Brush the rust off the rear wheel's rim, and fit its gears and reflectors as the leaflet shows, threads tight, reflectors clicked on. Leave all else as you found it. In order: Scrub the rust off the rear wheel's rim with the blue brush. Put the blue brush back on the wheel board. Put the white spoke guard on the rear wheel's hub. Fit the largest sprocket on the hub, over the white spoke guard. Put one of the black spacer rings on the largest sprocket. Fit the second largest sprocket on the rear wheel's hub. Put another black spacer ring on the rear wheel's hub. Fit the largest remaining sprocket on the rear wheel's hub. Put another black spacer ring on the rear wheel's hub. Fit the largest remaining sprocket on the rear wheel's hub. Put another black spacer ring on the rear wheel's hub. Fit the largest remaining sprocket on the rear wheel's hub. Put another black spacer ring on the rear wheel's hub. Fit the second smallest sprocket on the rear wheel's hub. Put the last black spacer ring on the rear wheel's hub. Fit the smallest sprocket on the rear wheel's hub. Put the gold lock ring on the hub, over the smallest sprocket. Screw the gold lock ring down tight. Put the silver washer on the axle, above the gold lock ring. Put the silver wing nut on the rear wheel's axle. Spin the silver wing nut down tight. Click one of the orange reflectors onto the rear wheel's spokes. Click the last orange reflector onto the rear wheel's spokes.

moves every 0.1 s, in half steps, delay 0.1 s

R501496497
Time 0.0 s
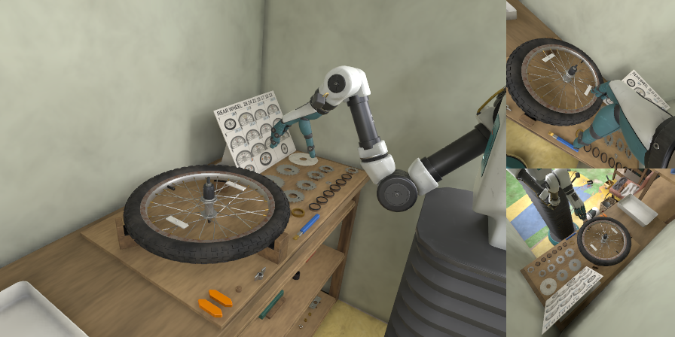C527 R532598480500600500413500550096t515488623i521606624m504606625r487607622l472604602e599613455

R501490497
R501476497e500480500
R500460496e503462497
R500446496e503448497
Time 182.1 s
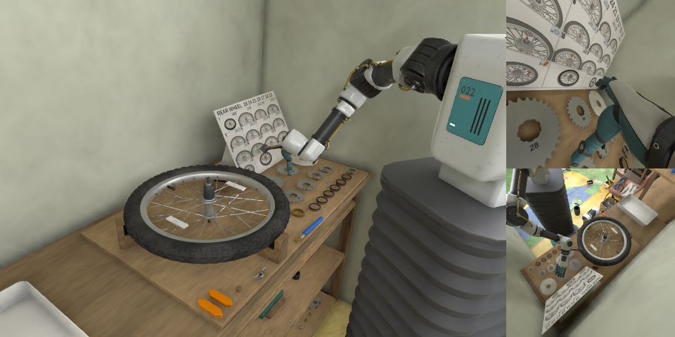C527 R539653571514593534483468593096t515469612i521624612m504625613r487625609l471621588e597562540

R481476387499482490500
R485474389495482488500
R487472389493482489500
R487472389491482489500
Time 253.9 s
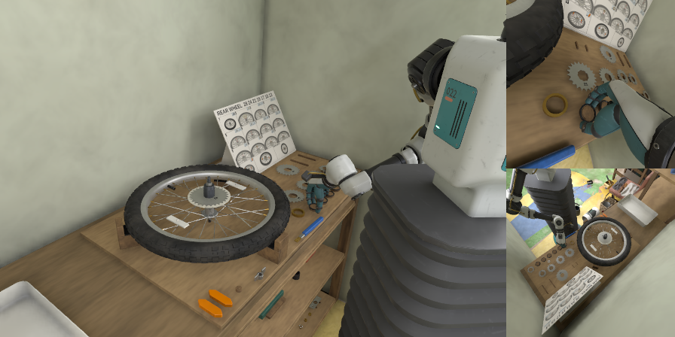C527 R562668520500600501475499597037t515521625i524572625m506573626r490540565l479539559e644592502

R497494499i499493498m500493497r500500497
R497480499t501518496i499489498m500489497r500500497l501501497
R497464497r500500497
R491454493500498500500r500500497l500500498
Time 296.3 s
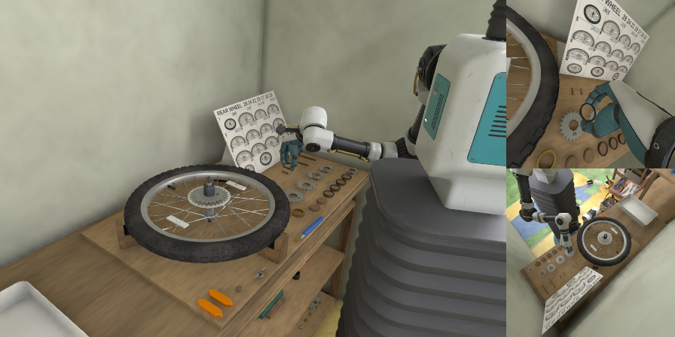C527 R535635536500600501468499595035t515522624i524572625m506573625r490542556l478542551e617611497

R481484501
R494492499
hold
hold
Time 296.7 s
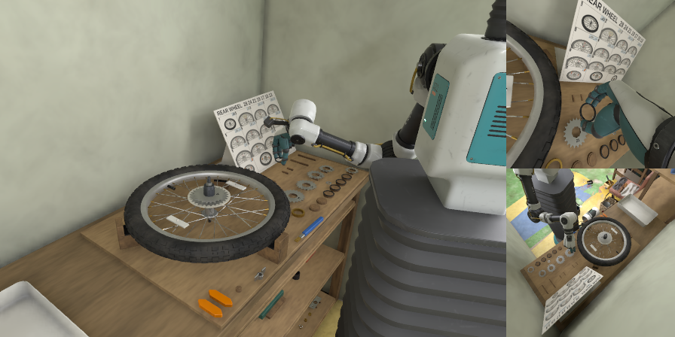C527 R531632537500600501471499596035t515522624i524572625m506573625r490542556l478542551e612611496

hold
hold
R500498497
R502498499
hold
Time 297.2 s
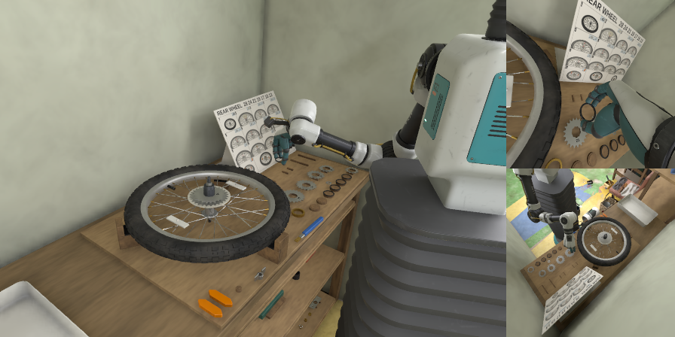C527 R531632537500600501471499596035t515522624i524572625m506573625r490542556l478542551e613611496

hold
hold
B500500504
B500500515
B501500530
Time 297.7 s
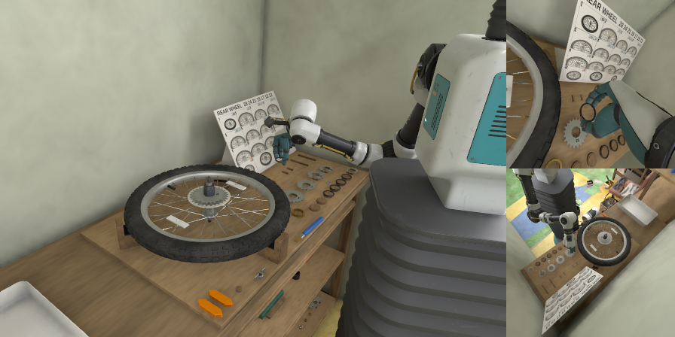C527 R530632536500600501470499596035t515522624i524572625m506573625r490542556l478542551e611611496

B501499546
B501499557
B502499566
B502499569
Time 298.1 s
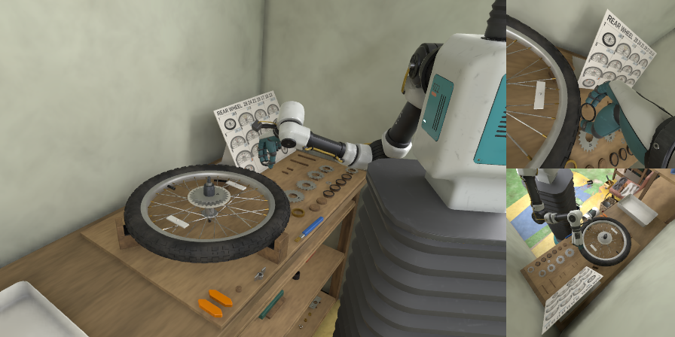C527 R513632524499600501457499590035t515522624i524572625m506573625r490542556l478542551e598611497

B502499569
B501500564
B501500555
B501500543
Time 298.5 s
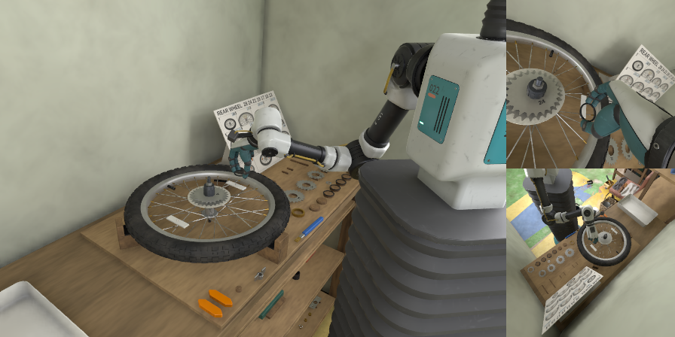C527 R493632504500600501440499580035t515522624i524572625m506573625r490542556l478542551e582611493

B501499528
B500500512
hold
hold
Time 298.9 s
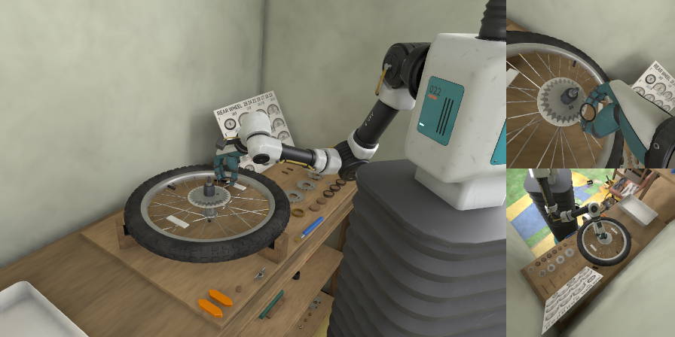C527 R486632496500600501434499575035t515522624i524572625m506573625r490542556l478542551e578611492

hold
hold
hold
R489478494500502500500
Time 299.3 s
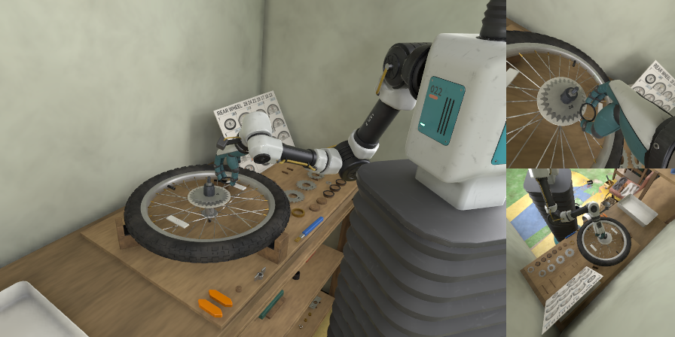C527 R487632496499600501435499576035t515522624i524572625m506573625r490542556l478542551e578611492

R476458491500506500500t502518496r500501500
R452446483500510500500
R439452480502514500500
R445484481502512500500
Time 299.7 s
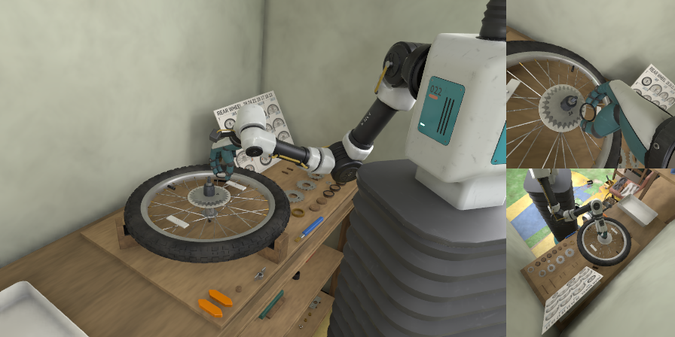C527 R480624494499600500439499579035t516522624i524572625m506573625r490543556l478542551e564611484

R467524486500508500500
R487540495
R500536500
R504522499
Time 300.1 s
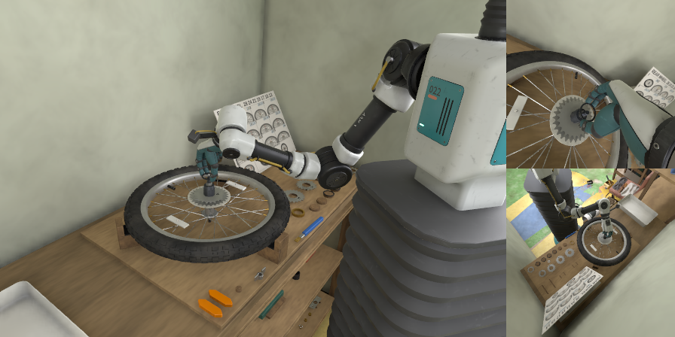C527 R473629492500600501443499582035t516522624i524572625m506573625r490543556l478542551e562611479

hold
hold
hold
hold
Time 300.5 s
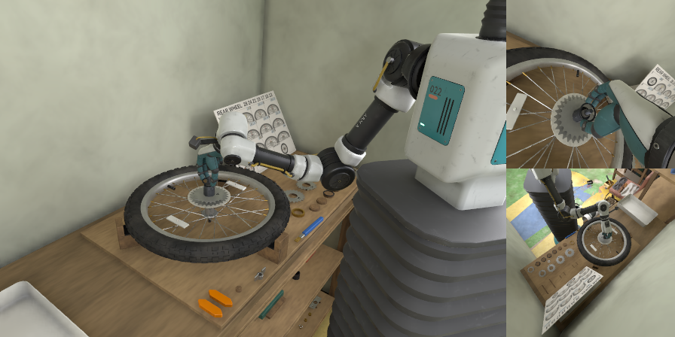C527 R473631492499600501443499582035t516522624i524572625m506573625r490543556l478542551e563612478

hold
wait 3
R502506500
R502516500500500502500
R504516499
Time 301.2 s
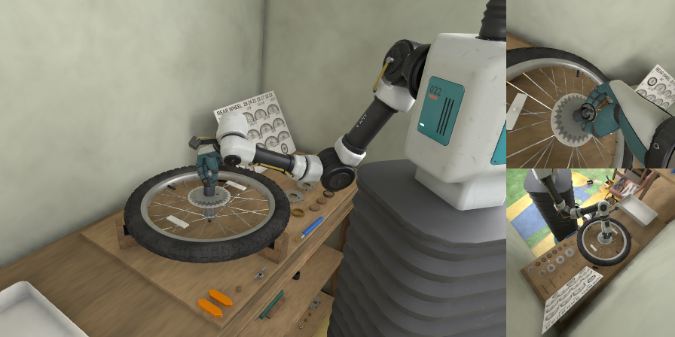C527 R473632492499600501443499582035t516522624i524572625m506573625r490543556l478542551e564612478

R502512498
R502508498
R502510498
R502510498
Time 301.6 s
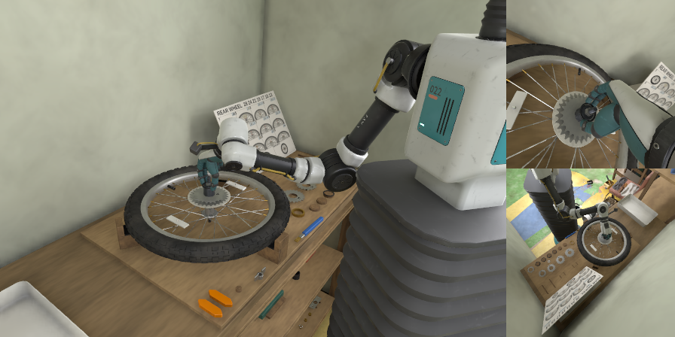C527 R473635492499600501443499582035t516522624i524572625m506573625r490543556l478542551e565612478

R502512498
R502516500t500518496m500492498
R502518500
R502510500
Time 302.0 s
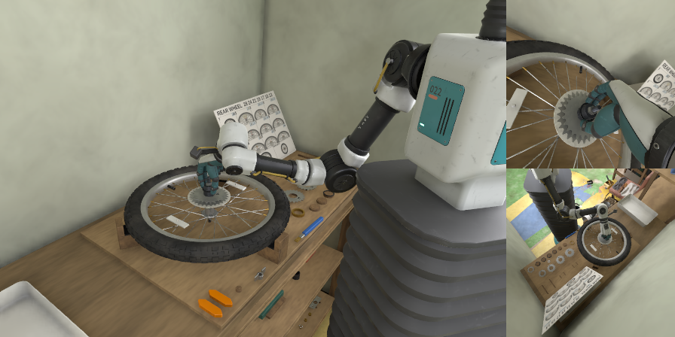C527 R473639492499600501443499582035t516522624i524572625m506573625r490543556l478542551e566613478

R502502500
hold
hold
Rt500509498i499495499m500496499
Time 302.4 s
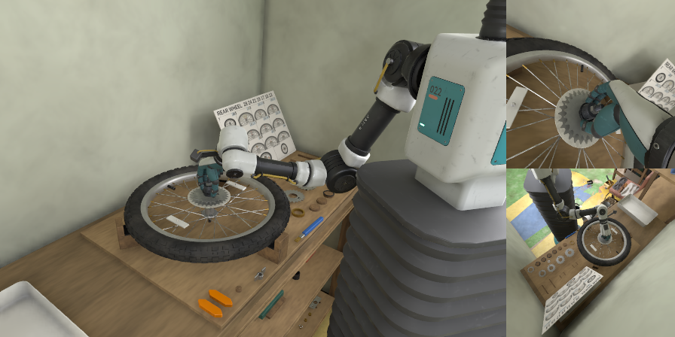C527 R473640492499600501443499582035t516522624i524572625m506573625r490543556l478542551e566613478

Rt500501500i500500501m500500501
Rt500498500i500502500m500502500
R502498498t500496500i500504500m500504500
Rt499493500i500507499m500507499r500499502l500499501
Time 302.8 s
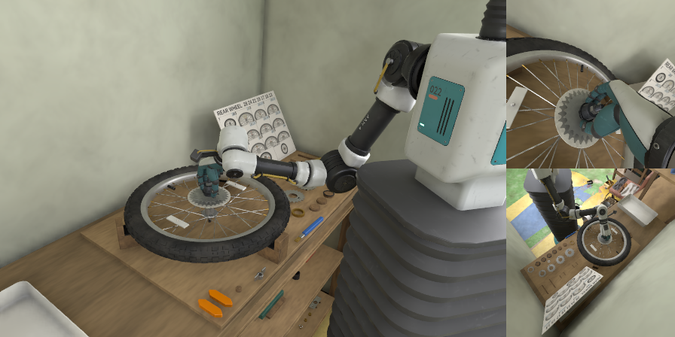C527 R473640492499600501443499582039t516520624i524574626m507574626r490543556l478542551e566613478

Rt499493500i500507500m500505500r500500504l501498504
Rt500496500i500503500r500499504l500499503
Rr500497504l501498505
R502486498r500497504l500500503
